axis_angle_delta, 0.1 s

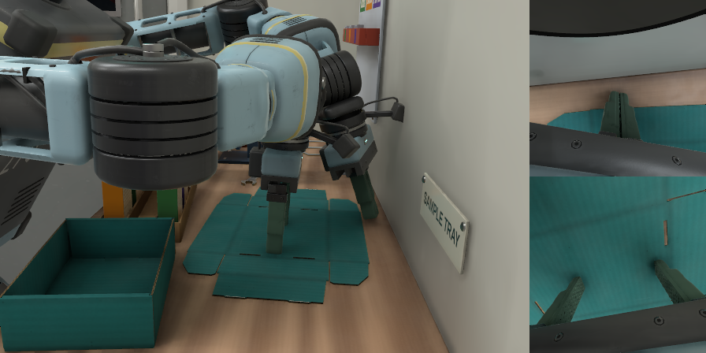R 481 -65 854, -5 0 -100, -5 -100 0, 95. L 618 20 860, 34 -2 -94, -31 -95 -10, 0. Base. Camera 500 -756 1124, -5 96 -27, 100 6 2

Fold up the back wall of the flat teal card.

right position: 0.0 -0.1 -2.1; rotation: -0.05 1.00 0.00 1.1; gripper: 9.5
left position: 0.2 0.1 -0.8; rotation: -0.84 -0.27 0.48 0.2; gripper: 0.5
base: 0.0 0.0 0.0
